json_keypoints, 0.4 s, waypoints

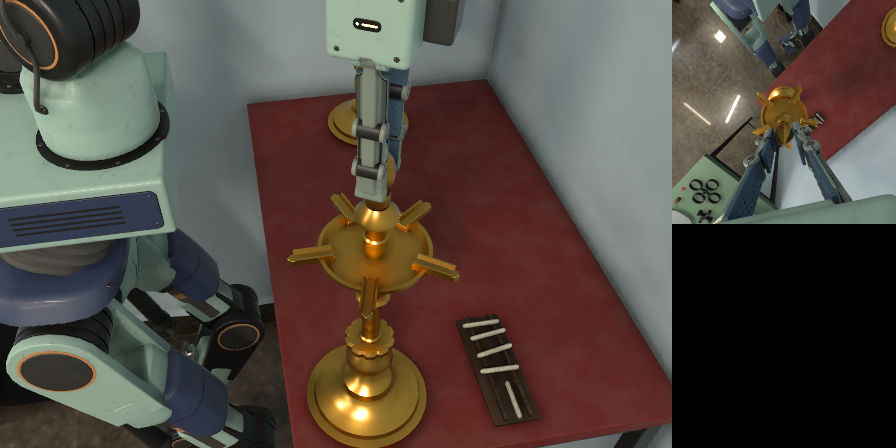R 301 -231 1103, 0 0 -100, 50 87 0, 30. Base. Camera 193 -650 1466, 12 69 -71, 99 -17 0
{"arm": {"points": [300.9, -230.7, 1223.5, 288.2, -252.4, 1103.6, 313.2, -209.3, 1103.4]}, "base": [0.0, 0.0, 0.000]}

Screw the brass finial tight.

{"arm": {"points": [300.9, -230.8, 1223.8, 283.6, -258.0, 1103.8, 317.8, -203.9, 1103.7]}, "base": [-0.1, -0.1, 0.000]}
